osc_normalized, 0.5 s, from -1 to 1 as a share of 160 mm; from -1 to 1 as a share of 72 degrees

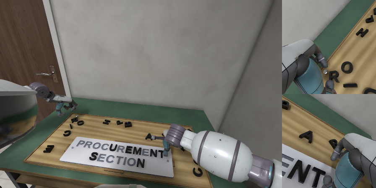R 565 -393 51, 1 0 -100, 97 -22 0, 29, tips 24 24 134, 25 92 135, 9 54 87. L 802 287 117, 0 0 -100, -83 56 0, 23, tips 24 -28 134, 25 -88 135, 9 -54 93. Base. Camera 28 -204 689, 89 -4 -46, -2 -100 5

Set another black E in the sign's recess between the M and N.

[0.488, -0.577, 0.048, -0.003, 0.000, -0.247, 0.51, 0.000, 0.000, 0.000, 0.000, 0.000, 0.000, 0.000, 0.001, 0.025, 0.000, 0.000, 0.000, 0.000, 0.000, 0.000, 0.62, 0.000, 0.000, 0.000, 0.000, 0.000, 0.000, 0.000, 0.000, 0.000, 0.000, 0.000, 0.000]
